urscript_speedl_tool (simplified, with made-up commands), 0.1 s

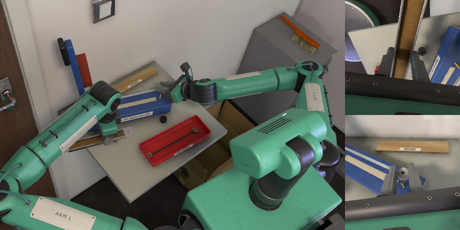R 93 1101 937, -70 53 48, 55 -1 83, 20. L -85 1061 671, 0 100 0, -36 0 93, 31. Base. Camera 1216, 10 80 59, 99 -12 0

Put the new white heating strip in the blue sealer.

right: speedl(in_tool([-0.031, -0.018, -0.011, 0.02, 0.01, 0.03]), a=5)
right: rq_move(255)
left: speedl(in_tool([0.000, 0.000, 0.000, 0.00, 0.00, 0.00]), a=5)
left: rq_move(207)
set_base([0.000, 0.000, 0.00])
